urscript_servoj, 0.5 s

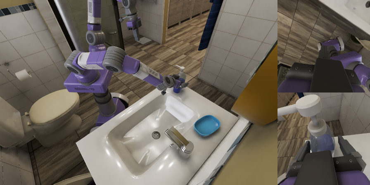R joints 18 59 11 78 66 28 -126, 673 -108 84, 58 65 -49, 75 -66 0, 94. L joints -25 6 2 113 -20 62 7, 371 79 304, 15 -8 -99, -46 -89 0, 0. Torso joints 205. Camera 492 -807 701, -11 68 -72, 99 9 -7
servoj([0.3153, 1.0272, 0.1946, 1.3597, 1.1505, 0.4932, -2.2058]) # right
rq_move(0) # right
servoj([-0.4424, 0.1017, 0.0279, 1.9707, -0.3487, 1.0827, 0.1298]) # left
rq_move(255) # left
set_torso([0.205])

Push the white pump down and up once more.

servoj([0.3928, 0.8906, 0.2107, 1.5098, 1.1494, 0.5219, -2.2395]) # right
